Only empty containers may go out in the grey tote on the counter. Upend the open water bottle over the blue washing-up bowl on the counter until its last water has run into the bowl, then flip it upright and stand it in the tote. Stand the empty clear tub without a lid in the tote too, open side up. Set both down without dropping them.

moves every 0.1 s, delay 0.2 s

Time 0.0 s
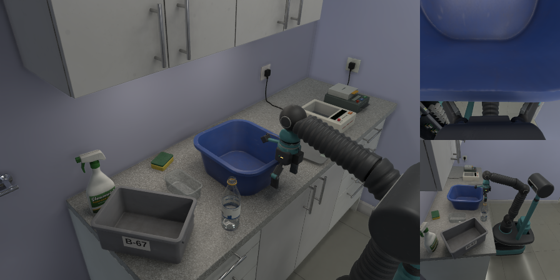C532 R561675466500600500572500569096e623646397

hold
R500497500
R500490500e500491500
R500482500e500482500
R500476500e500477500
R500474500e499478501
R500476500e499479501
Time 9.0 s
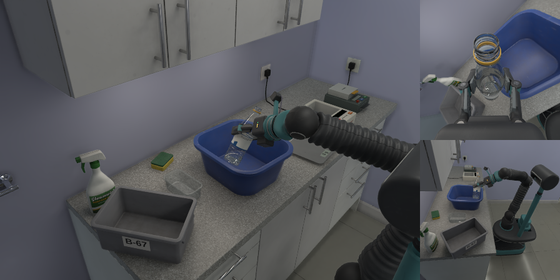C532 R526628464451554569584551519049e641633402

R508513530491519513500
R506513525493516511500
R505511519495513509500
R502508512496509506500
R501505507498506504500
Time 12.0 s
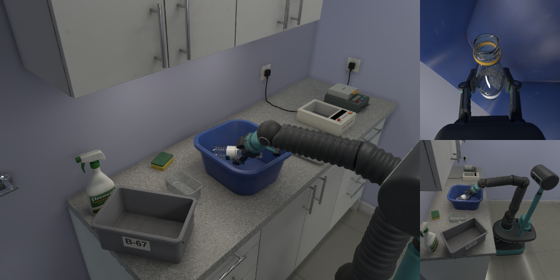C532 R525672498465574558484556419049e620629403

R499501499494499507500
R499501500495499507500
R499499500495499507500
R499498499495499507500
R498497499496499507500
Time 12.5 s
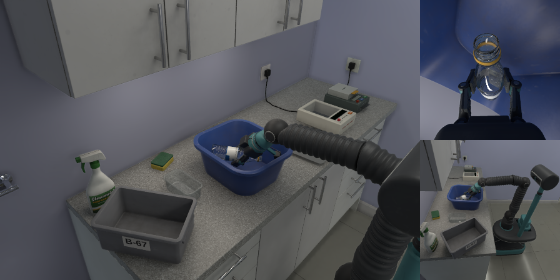C532 R525673498454574549478544413049e620629401

R498496500496500508500
R498495500496501508500
R497495500496501509500
R497494499497501509500
R496493499497501509500
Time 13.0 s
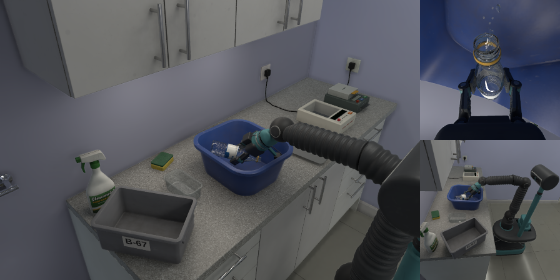C532 R524671497444570544473534410049e620629400

R496492498496501509500
R496493498496501509500
R495493498497501509500
R494493499497501509500
R494493500497501509500
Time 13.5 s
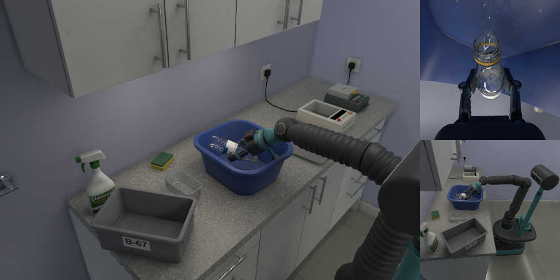C532 R521667497432561540466522409049e621629398

R494492500498500509500
R493492501498500510500
R492492502498500510500
R493493502499501509500
R496495502500500506500
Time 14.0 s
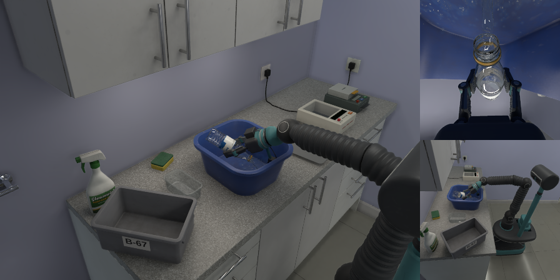C532 R517663497423551538462512408049e621629398

R498497501500500503500
hold
hold
hold
hold
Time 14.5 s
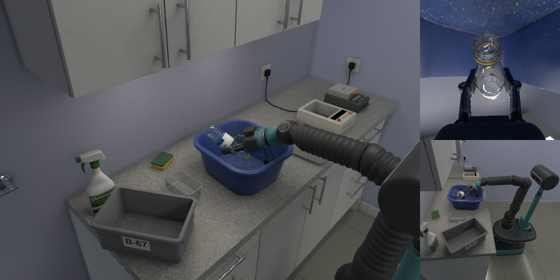C532 R516662497420546539461509408049e621629398

hold
hold
hold
hold
hold
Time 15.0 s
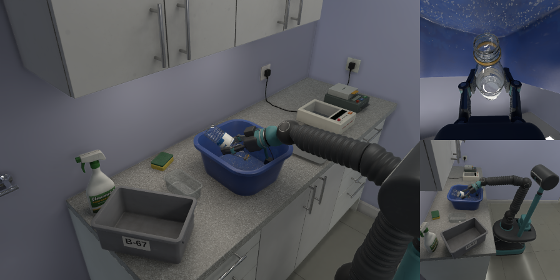C532 R516662497420546539461509408049e621629398

hold
hold
hold
hold
hold
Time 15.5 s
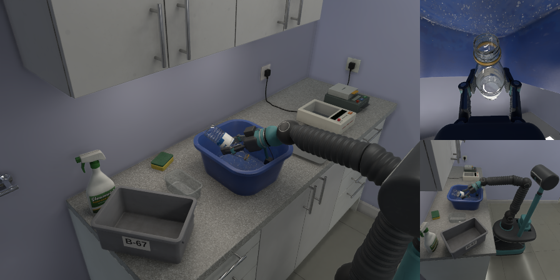C532 R516662497420546539461509408049e621629398

hold
hold
hold
hold
hold
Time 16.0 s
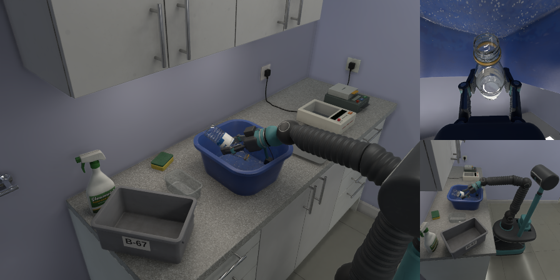C532 R516662497420546539461509408049e621629398

hold
hold
hold
hold
hold
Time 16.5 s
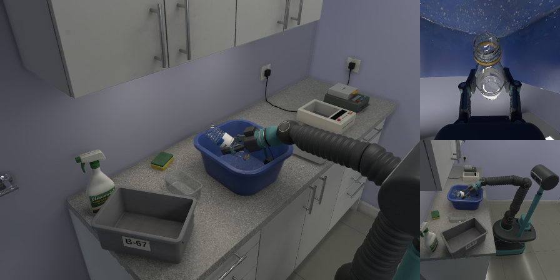C532 R516662497420546539461509408049e621629398

hold
hold
hold
hold
hold
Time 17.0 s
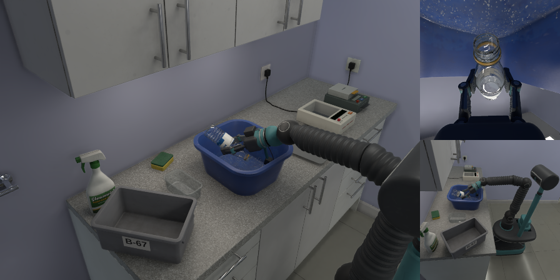C532 R516662497420546539461509408049e621629398

hold
hold
hold
hold
hold
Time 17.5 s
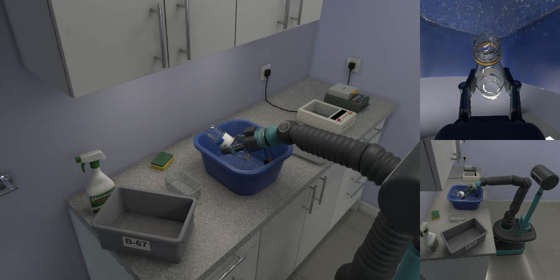C532 R516662497420546539461509408049e621629398

hold
hold
hold
hold
hold
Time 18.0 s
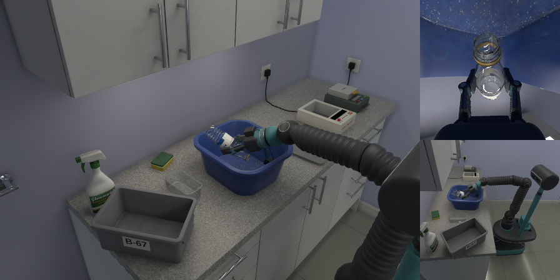C532 R516662497420546539461509408049e621629398

hold
hold
hold
R499498500500500502500
R497495500500500504500
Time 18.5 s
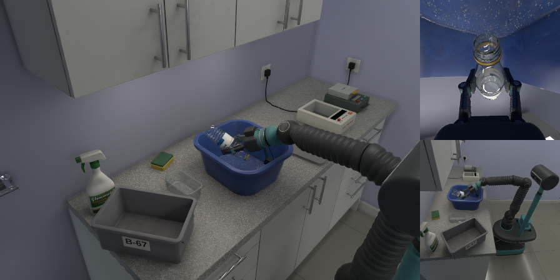C532 R516662497420546539461509408049e621629398

R495491500501500508500
R495486500502500511500
R496480499503500514500
R498476498503500515500
R502474495504500515500
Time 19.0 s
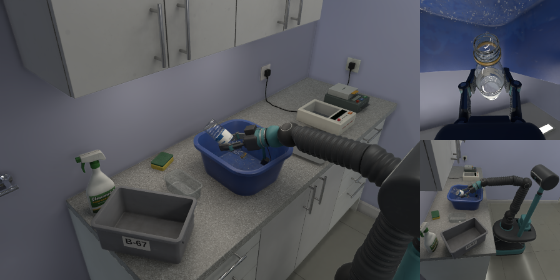C532 R514656497414532540460505409049e621629397

R505473492504500515500
R508473490504501516500
R510473489504501517500
R513473486504501517500
R514474485504501517500
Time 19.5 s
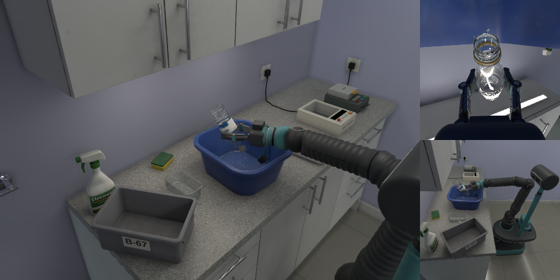C532 R516643494409507542458501409049e624630392

R515476485504502517500
R515478487505502516500
R511484490504501512500
R507490494503501507500
R503495497502500504500
